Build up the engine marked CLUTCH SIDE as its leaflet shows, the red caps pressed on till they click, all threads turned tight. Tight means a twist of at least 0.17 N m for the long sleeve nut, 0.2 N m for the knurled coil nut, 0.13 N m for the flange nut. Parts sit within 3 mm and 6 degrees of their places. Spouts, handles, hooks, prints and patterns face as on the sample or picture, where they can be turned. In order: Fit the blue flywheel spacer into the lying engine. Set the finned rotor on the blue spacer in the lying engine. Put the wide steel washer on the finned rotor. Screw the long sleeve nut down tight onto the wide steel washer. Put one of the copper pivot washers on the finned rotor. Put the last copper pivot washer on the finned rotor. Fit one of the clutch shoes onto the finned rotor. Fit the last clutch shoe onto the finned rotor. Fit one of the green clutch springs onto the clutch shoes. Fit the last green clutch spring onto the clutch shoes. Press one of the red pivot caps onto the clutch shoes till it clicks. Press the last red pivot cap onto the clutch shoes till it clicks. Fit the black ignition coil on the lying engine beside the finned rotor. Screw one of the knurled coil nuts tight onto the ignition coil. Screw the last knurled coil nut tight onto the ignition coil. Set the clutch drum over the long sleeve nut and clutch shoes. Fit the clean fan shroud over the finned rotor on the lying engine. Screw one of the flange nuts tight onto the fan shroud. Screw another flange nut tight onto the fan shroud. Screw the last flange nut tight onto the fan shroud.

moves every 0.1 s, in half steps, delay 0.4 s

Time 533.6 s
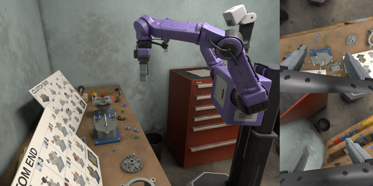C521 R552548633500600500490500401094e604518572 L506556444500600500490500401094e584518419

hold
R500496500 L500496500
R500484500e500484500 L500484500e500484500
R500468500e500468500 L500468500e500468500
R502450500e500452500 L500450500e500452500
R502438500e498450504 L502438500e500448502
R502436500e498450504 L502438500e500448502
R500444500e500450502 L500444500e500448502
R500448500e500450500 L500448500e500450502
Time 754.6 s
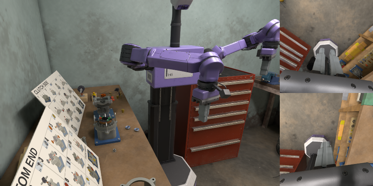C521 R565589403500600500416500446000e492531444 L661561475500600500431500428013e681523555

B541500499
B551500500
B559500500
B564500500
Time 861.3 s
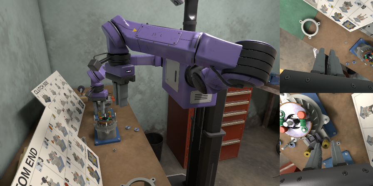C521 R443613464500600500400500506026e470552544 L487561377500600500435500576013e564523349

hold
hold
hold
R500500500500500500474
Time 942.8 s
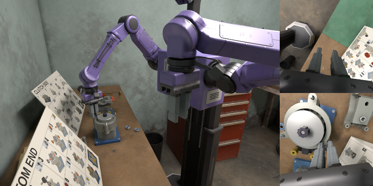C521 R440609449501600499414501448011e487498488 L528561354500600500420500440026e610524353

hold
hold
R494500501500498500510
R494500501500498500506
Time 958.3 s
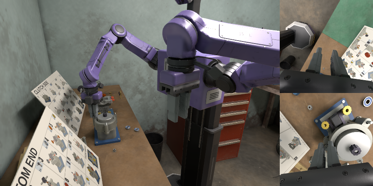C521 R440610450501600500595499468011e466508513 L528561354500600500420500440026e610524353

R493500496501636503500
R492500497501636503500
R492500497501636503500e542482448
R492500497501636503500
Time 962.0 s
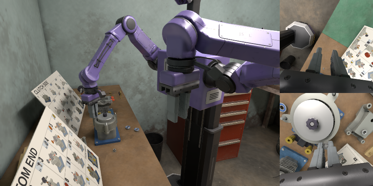C521 R440610449501600500456500410012e481499495 L528561354500600500420500440026e610524353

R499500497500568500500
R499500497500572500500
R498500496500550500500
R498500496502526501500
hold
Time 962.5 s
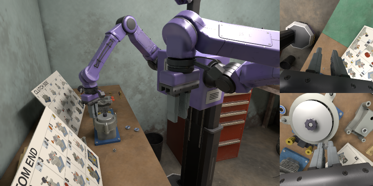C521 R440610449501600500441500419012e482498494 L528561354500600500420500440026e610524353

R498500496499504502500
hold
hold
R498500496499540502500
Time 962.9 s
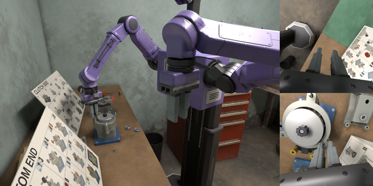C521 R440610450501600501425501434012e485498491 L528561354500600500420500440026e610524353

R498500496499574502500
R498500496499576502500
R498500496499552502500
hold
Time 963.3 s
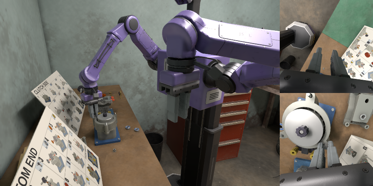C521 R440610450500600500421501438012e485498491 L528561354500600500420500440026e610524353

R496500495500510500500
hold
hold
hold
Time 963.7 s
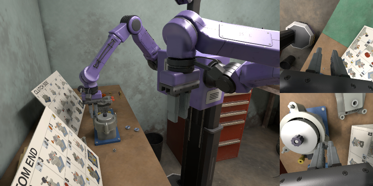C521 R440610450500600500405501469012e488498487 L528561354500600500420500440026e610524353

R496500495499502502510
R496500495499502502505
hold
hold
hold
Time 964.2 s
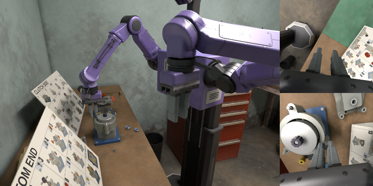C521 R440610450501600501405501470015e488498487 L528561354500600500420500440026e610524353

hold
hold
R502498501498474499500
R502498501498452499500
R502498501500454500500e483496523
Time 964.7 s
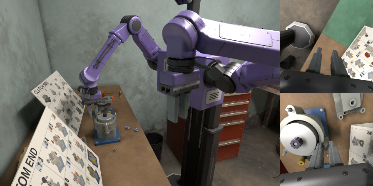C521 R439610449500600501404500471018e489498486 L528561354500600500420500440026e610524353

R501500503500474500500
hold
hold
hold
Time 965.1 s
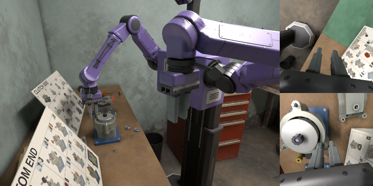C521 R440610449500600500412500452017e487498489 L528561354500600500420500440026e610524353

R500500500500500500483
hold
R498500499
hold
R498500499500502500500
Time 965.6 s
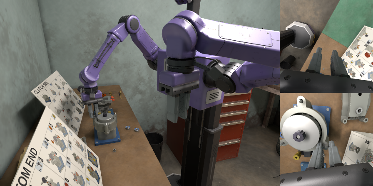C521 R440610449500600500414500449017e486498490 L528561354500600500420500440026e610524353

R498500499500508500500
R498500499500514500500
R498500499500518500500
R498500499500520500500
hold
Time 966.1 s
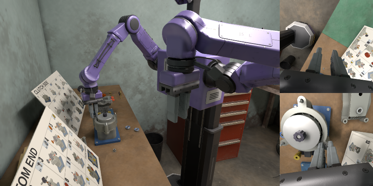C521 R440610449501600500414500449011e486498490 L528561354500600500420500440026e610524353

R498500499499508502500
hold
hold
hold
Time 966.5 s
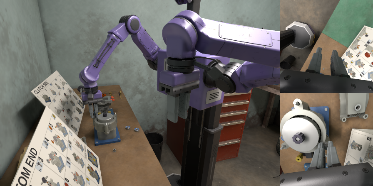C521 R440610449501600500409501458011e487498489 L528561354500600500420500440026e610524353

R498500499500510500500
R498500499500520500500
R498500499500526500500
R498500499500528500500
R498500499500530500500
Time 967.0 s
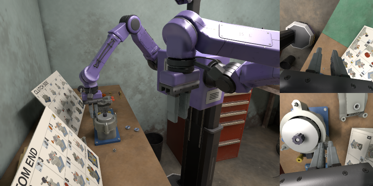C521 R440610449500600500409500459011e487498489 L528561354500600500420500440026e610524353

R498500499502528501500
R498500499502520501500
hold
R498500499499506502500
